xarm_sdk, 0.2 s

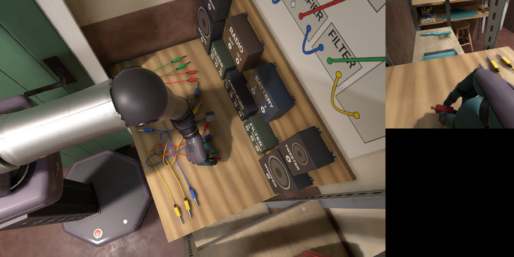R 569 -126 40, 56 -31 -77, -48 -88 0, 1, tips 16 35 124, 16 58 126, 7 45 63, -10 42 56, -22 42 51. Base. Camera 404 -233 892, 15 27 -95, 92 -38 4
arm.set_servo_cartesian([568.6, -126.3, 39.5, 179.7, -40.1, -28.6])
arm.set_gripper_position(12)
arm.move_thumb(15.7, 34.9, 124.5)
arm.move_index(16.4, 57.9, 126.1)
arm.move_middle(6.8, 44.5, 63.2)
arm.move_ring(-10.4, 42.1, 56.2)
arm.move_little(-21.7, 41.7, 51.0)
base.move(0.0, 0.0, 0.0)

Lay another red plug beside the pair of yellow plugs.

arm.set_servo_cartesian([540.7, -137.1, 58.7, 179.6, -40.0, -35.9])
arm.set_gripper_position(0)
arm.move_thumb(16.3, 45.0, 121.4)
arm.move_index(17.9, 46.9, 122.5)
arm.move_middle(6.8, 44.5, 63.1)
arm.move_ring(-10.5, 41.9, 56.0)
arm.move_little(-21.1, 41.4, 51.5)
base.move(0.0, 0.2, 0.0)
